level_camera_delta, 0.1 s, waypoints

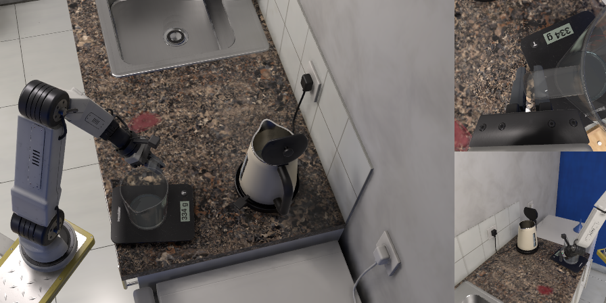R -111 1484 851, 69 69 -20, -24 -4 -97, 10. Camera 1591, 4 85 52, 100 -5 0

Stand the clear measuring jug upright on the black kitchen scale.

R500499500500500499525
